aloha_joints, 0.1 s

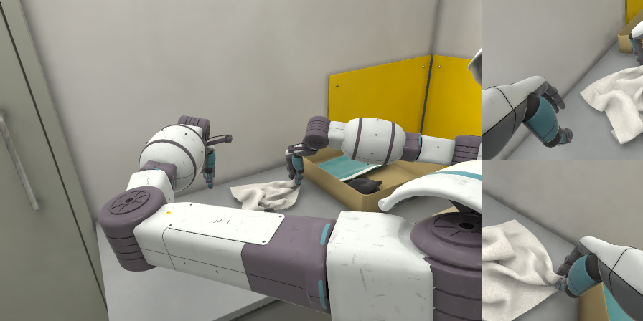R joints 92 30 -65 85 36 -76 55, 901 -105 47, 0 1 -100, 100 -9 -1, 0, tips 23 44 154, 30 65 156, 6 62 153. L joints 109 41 -80 77 71 -56 18, 942 216 131, 0 0 -100, -94 34 0, 50, tips 22 -23 153, 29 -93 155, 6 -93 155. Torso joints 406. Base. Camera -85 524 704, 83 -35 -44, -42 -90 -8
[1.911, 0.715, -1.392, 1.336, 1.241, -0.976, 0.313, 0.42, 0.022, -0.023, 0.153, 0.029, -0.093, 0.155, 0.006, -0.093, 0.155, 1.611, 0.525, -1.129, 1.488, 0.629, -1.323, 0.967, 0.00, 0.023, 0.044, 0.154, 0.030, 0.065, 0.156, 0.006, 0.062, 0.153, 0.406, 0.000, 0.000, 0.000]

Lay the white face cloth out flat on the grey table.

[1.905, 0.665, -1.394, 1.294, 1.217, -0.973, 0.334, 0.36, 0.022, -0.029, 0.152, 0.029, -0.089, 0.154, 0.006, -0.091, 0.154, 1.610, 0.525, -1.129, 1.485, 0.631, -1.320, 0.964, 0.00, 0.025, 0.079, 0.139, 0.028, 0.040, 0.143, 0.007, 0.053, 0.148, 0.406, 0.000, 0.000, 0.000]
